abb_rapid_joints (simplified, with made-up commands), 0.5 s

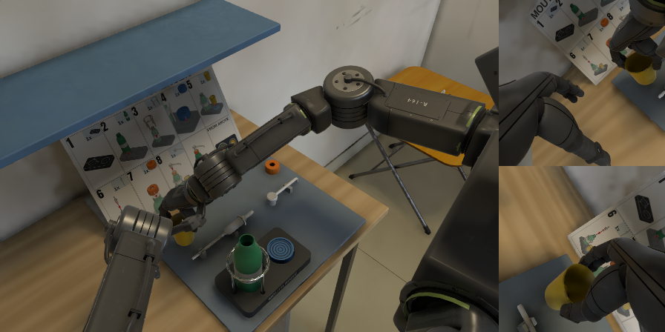R joints 88 3 -104 75 56 -58 70, 585 103 97, 1 0 -100, 96 29 0, 45, tips 13 9 105, 20 67 105, 5 67 105, -8 35 47, -18 35 43. L joints 116 61 -122 115 70 -49 50, 532 234 183, 0 -1 -100, -97 23 0, 78, tips 13 6 105, 20 -85 106, 5 -84 105, -9 -33 55, -18 -33 50. Torso joints 702. Base. Camera 121 422 800, 46 -55 -70, -78 -62 -3
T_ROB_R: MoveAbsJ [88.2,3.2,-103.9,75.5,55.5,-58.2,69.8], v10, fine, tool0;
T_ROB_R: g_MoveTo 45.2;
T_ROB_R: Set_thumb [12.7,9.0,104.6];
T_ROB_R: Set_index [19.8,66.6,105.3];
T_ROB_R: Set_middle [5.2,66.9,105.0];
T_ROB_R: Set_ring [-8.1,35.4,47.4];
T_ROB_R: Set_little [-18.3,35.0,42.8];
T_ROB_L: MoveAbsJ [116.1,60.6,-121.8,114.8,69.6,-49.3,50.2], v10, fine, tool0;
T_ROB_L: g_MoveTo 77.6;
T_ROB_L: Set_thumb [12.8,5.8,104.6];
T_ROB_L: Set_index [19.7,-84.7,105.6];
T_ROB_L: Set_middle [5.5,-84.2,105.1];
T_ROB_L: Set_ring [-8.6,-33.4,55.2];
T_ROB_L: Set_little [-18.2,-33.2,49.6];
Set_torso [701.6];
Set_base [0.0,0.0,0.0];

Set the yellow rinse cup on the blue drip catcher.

T_ROB_R: MoveAbsJ [96.3,22.4,-104.3,112.8,54.4,-61.8,73.2], v300, fine, tool0;
T_ROB_R: g_MoveTo 30.2;
T_ROB_R: Set_thumb [13.6,21.6,103.5];
T_ROB_R: Set_index [19.0,59.0,104.3];
T_ROB_R: Set_middle [5.2,61.1,104.0];
T_ROB_R: Set_ring [-8.2,35.5,47.1];
T_ROB_R: Set_little [-17.9,34.3,43.3];
T_ROB_L: MoveAbsJ [117.3,60.5,-122.3,114.7,70.7,-49.5,49.7], v10, fine, tool0;
T_ROB_L: Set_thumb [12.9,5.5,104.6];
T_ROB_L: Set_middle [5.5,-84.4,105.0];
T_ROB_L: Set_ring [-8.6,-33.7,54.8];
T_ROB_L: Set_little [-17.7,-33.3,49.3];
Set_torso [696.0];
Set_base [0.0,0.1,0.0];
